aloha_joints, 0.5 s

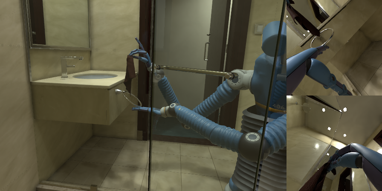R joints 33 40 43 124 12 -16 27, 635 -728 954, 93 -35 11, -11 4 99, 1, tips 13 31 144, 24 45 143, 6 48 144, -19 163 112. L joints 93 -15 -88 84 12 -43 58, 597 -591 522, 25 -49 -84, -38 75 -55, 116, tips 15 27 139, 28 -157 115, 5 -172 118, -18 -163 112. Torso joints 31. Camera 1355 408 976, -57 -79 -21, -81 58 2
[1.619, -0.268, -1.541, 1.470, 0.211, -0.746, 1.005, 1.00, 0.015, 0.027, 0.139, 0.028, -0.157, 0.115, 0.005, -0.172, 0.118, -0.018, -0.163, 0.112, 0.578, 0.698, 0.742, 2.162, 0.207, -0.277, 0.470, 0.01, 0.013, 0.031, 0.144, 0.024, 0.045, 0.143, 0.006, 0.048, 0.144, -0.019, 0.163, 0.112, 0.031]

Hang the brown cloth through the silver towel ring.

[1.619, -0.268, -1.540, 1.470, 0.210, -0.746, 1.005, 1.00, 0.015, 0.027, 0.139, 0.026, -0.164, 0.108, 0.004, -0.172, 0.117, -0.018, -0.162, 0.112, 0.575, 0.697, 0.745, 2.163, 0.208, -0.276, 0.470, 0.00, 0.016, 0.053, 0.142, 0.020, 0.033, 0.137, 0.006, 0.039, 0.139, -0.019, 0.163, 0.112, 0.031]
